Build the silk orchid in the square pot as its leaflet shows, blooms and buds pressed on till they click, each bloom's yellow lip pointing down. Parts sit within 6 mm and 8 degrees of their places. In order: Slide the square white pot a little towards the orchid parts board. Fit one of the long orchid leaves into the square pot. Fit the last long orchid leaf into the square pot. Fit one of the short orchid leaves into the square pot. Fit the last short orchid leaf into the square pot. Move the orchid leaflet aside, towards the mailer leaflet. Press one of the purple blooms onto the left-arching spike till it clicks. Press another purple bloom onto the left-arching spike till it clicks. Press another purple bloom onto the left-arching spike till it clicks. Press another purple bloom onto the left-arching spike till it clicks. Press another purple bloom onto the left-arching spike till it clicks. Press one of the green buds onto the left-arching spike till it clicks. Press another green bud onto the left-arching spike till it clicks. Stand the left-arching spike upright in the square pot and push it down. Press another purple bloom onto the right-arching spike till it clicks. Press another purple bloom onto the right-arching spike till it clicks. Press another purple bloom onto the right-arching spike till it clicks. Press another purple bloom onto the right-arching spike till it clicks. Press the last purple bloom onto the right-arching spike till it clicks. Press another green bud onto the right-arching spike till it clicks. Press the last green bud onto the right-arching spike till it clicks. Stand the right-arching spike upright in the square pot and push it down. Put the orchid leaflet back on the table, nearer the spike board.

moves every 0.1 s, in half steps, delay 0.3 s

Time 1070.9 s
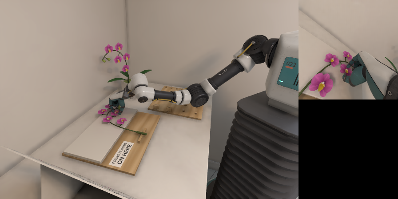C528 R461621440488599505407487534012t515528624i515566626m506544574r490541566l479539559e567597444

Rt500501499i500497499
Rt500506498i501493497m500500499r500500499
Rt501510497i502489496m500500497r500500497l501500497
Rt501513496i502488496
Rm500500497r500500497
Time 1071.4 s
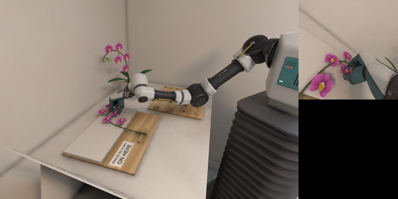C528 R461621440488599505407487534006t515532624i515562626m506544574r490541566l479539559e567597444

Rm500500497r500500497l501500498
Rt500507498i501492498m500500497l501500498
Rt500503499i500496499m500500497r500500497l500500498
Rm500500497l500501498
Rt500504499m500500497r499501498
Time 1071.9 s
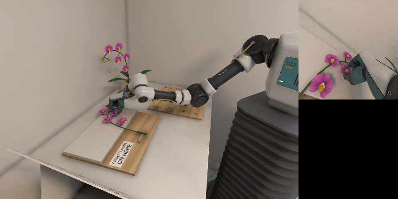C528 R461621440488599505407487534003t515534624i516560625m506544570r490540561l479539556e567597444

R503494500l500501499
R503486500
R503476500
R501466499500500500500
R501462499
R499464496500498500500
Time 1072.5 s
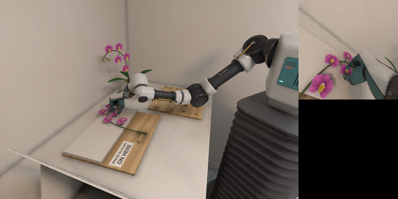C528 R461620440488599505407487534004t515533624i516561625m506544566r490541559l479540553e566596445

R496472493500494500500
R490482487500490500500
R490490487499490501500
R494494489
R501498496
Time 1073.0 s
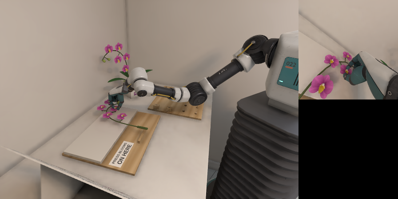C528 R460613439488599505406487532004t515533624i516561625m506544566r490541559l479541553e564594444

hold
hold
hold
R503506500
R503518500
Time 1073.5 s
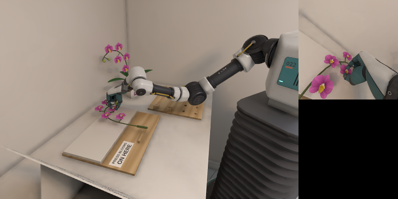C528 R459613437487599504405487528004t515533624i516561625m506544566r490541559l479541553e564593443

R503526500
R501522499
R501516499501502501500
R504512499
R504506499
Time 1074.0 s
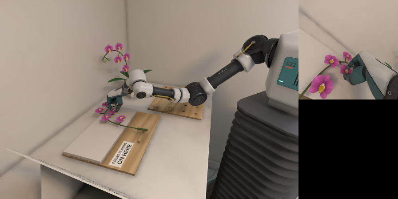C528 R459617438487599504405487528004t515533624i516561625m506544566r490541559l479541553e565595443

hold
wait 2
Rt500503499i500498499
Rt500499500i500499500
Rt500498500i500502500
Rt500496500i500504500
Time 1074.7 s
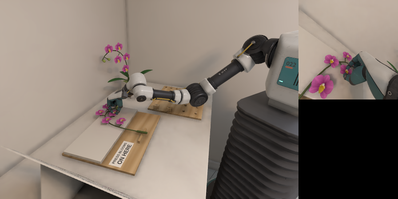C528 R459620438487599504405486529004t515533624i515561625m506544566r490541559l479541553e565595443

hold
hold
Rt500498500i499502500m500499503r500500502l500499502
Rm500498504r500499504l500499504
R503492500m500498504r500499504
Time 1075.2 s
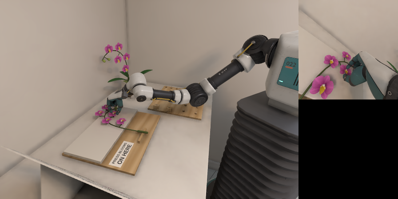C528 R459620438487599504405486529011t515529624i516565625m506544566r490541559l479541553e565595443

R504484499m500499503r500500504l500500503
R504472499m500500502r500500502
R507464499m500500502r500500502l501500502
R507462499m500501502r500500502
R507464499
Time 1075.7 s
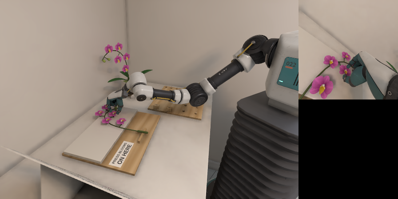C528 R459618437487599504405486529012t515527624i515567625m507542571r490540564l478540558e565595443

R507470499
R504476499m500501501
R504484499
Rm499501501
Rm499501501
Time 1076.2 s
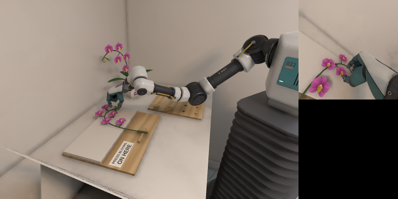C528 R460611437487599504405486529012t515527624i515567625m507542573r490540566l479539559e564594443

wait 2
Rt500498501i500502501m500500502
Rt500490502i500512502m500501511r500499505l500499501
Rt500477502i501524502m499510532r499501525l501497515
Rt500468500i502531499m498538547r497526550l499509538
R501494499t501471497i505525497m498559537r497560548l495541546
Ri504515496m499551517r499559528l492567525
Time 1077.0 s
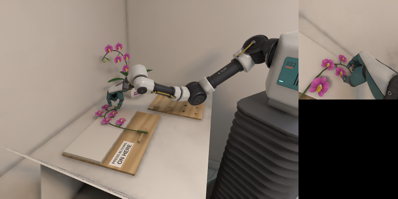C528 R460610437487599504405486529030t514517626i515580628m506544588r490538575l479537563e564594443

Ri504506498m500528502r500541505l492554504
Rm500510499r500517498l498526494
Rm500503500l500507497
R507494496499494499500t500511501i500490500m500488500r500490499l502494503
R513490490497486497500m500488500l501491504
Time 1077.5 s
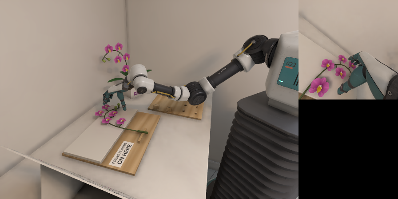C528 R460610437487599504405486529096t515488623i520602625m504605625r488603623l471600604e564593443

R520486486497476497500t500514501i500490500m500489500r500488500l501490504
R526488481497466494500t500512500i500491499m500488500r500488500l500491503
R529492478496460493500t499512500i500490500m500488500r500488500l500487502
R530494476494458491500t499512500i500490500m500488500r500488500l500484501
R530496476494458491500t500511500i500488500m500488500r500488500l500487500
